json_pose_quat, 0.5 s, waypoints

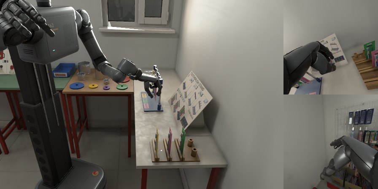R 392 -375 671, 75 11 -65, 45 -80 39, 96, tips 17 -13 122, 29 106 123, 6 107 125, -18 107 121. L 594 114 269, 31 0 -95, -79 -55 -26, 21, tips 17 -28 124, 25 -66 125, 6 -66 125, -13 -40 66. Base. Camera 828 -818 772, -28 84 -47, 94 33 3
{"right": {"position": [0.392, -0.375, 0.671], "rotation": [0.082, 0.858, 0.302, 0.408], "gripper": 0.096, "thumb": [0.017, -0.013, 0.122], "index": [0.029, 0.106, 0.123], "middle": [0.006, 0.107, 0.125], "ring": [-0.018, 0.107, 0.121]}, "left": {"position": [0.594, 0.114, 0.269], "rotation": [0.076, -0.869, 0.468, -0.138], "gripper": 0.021, "thumb": [0.017, -0.028, 0.124], "index": [0.025, -0.066, 0.125], "middle": [0.006, -0.066, 0.125], "ring": [-0.013, -0.040, 0.066]}, "base": [0.000, 0.000, 0.000]}

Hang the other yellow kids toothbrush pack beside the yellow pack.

{"right": {"position": [0.393, -0.375, 0.671]}, "left": {"position": [0.659, -0.049, 0.220], "rotation": [-0.001, -0.824, 0.558, -0.098], "index": [0.025, -0.065, 0.125]}}
